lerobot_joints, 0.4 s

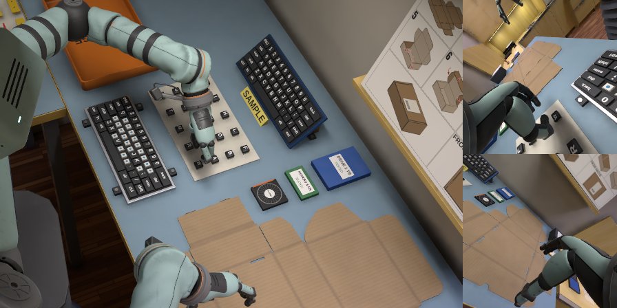R joints 71 96 -37 139 -131 92 -140, 445 -260 202, 0 0 -100, 100 0 0, 81, tips 13 -10 103, 18 89 104, 3 90 105. L joints 63 61 -46 101 117 -74 -15, 523 157 51, 0 -1 -100, -20 98 -1, 11, tips 15 -22 90, 15 -56 91, 5 -37 62. Torso joints 160. Base. Camera 238 -795 1393, 21 56 -80, 96 -26 7
{"right_j1.pos": 70.8, "right_j2.pos": 96.5, "right_j3.pos": -37.4, "right_j4.pos": 138.6, "right_j5.pos": -131.3, "right_j6.pos": 92.1, "right_j7.pos": -140.4, "right_grip.pos": 100, "right_thumb_x.pos": 12.6, "right_thumb_y.pos": -10.3, "right_thumb_z.pos": 103.3, "right_index_x.pos": 17.8, "right_index_y.pos": 89.0, "right_index_z.pos": 104.3, "right_middle_x.pos": 3.4, "right_middle_y.pos": 89.6, "right_middle_z.pos": 105.3, "left_j1.pos": 62.8, "left_j2.pos": 61.4, "left_j3.pos": -46.4, "left_j4.pos": 100.8, "left_j5.pos": 116.9, "left_j6.pos": -73.6, "left_j7.pos": -14.6, "left_grip.pos": 14, "left_thumb_x.pos": 14.7, "left_thumb_y.pos": -22.4, "left_thumb_z.pos": 90.3, "left_index_x.pos": 14.5, "left_index_y.pos": -56.0, "left_index_z.pos": 91.3, "left_middle_x.pos": 4.9, "left_middle_y.pos": -36.6, "left_middle_z.pos": 62.4, "t1.pos": 159.8, "forward.pos": 0.0, "left.pos": 0.0, "turn_left.pos": 0.0}

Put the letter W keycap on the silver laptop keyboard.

{"right_j1.pos": 70.8, "right_j2.pos": 96.5, "right_j3.pos": -37.4, "right_j4.pos": 138.6, "right_j5.pos": -131.3, "right_j6.pos": 92.1, "right_j7.pos": -140.4, "right_grip.pos": 100, "right_thumb_x.pos": 12.6, "right_thumb_y.pos": -10.3, "right_thumb_z.pos": 103.3, "right_index_x.pos": 17.8, "right_index_y.pos": 89.0, "right_index_z.pos": 104.3, "right_middle_x.pos": 3.4, "right_middle_y.pos": 89.6, "right_middle_z.pos": 105.3, "left_j1.pos": 62.9, "left_j2.pos": 60.8, "left_j3.pos": -46.7, "left_j4.pos": 100.3, "left_j5.pos": 116.8, "left_j6.pos": -74.1, "left_j7.pos": -15.3, "left_grip.pos": 14, "left_thumb_x.pos": 14.9, "left_thumb_y.pos": -22.2, "left_thumb_z.pos": 90.3, "left_index_x.pos": 14.5, "left_index_y.pos": -56.2, "left_index_z.pos": 91.2, "left_middle_x.pos": 4.9, "left_middle_y.pos": -36.7, "left_middle_z.pos": 62.8, "t1.pos": 159.8, "forward.pos": 0.0, "left.pos": -0.1, "turn_left.pos": 0.0}
